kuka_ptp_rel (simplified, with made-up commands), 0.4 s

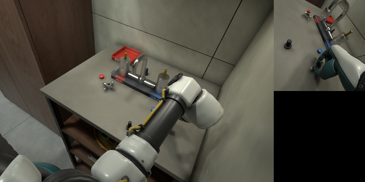R joints 14 59 78 86 -72 -53, 444 -525 22, 0 0 -100, 77 64 0, 9, tips 15 29 124, 17 61 126, 6 45 63, -10 43 56, -22 42 51. Torso joints 353. Base. Camera 73 -540 500, 68 23 -70, 43 -90 11

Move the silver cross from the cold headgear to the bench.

PTP_REL {A1 1.18, A2 -0.81, A3 -1.55, A4 0.02, A5 -1.50, A6 -2.33}
GRIP(14.3)
SET_thumb({thumb_x -2.8, thumb_y -21.9, thumb_z 5.2})
SET_index({index_x -1.7, index_y 21.8, index_z 6.2})
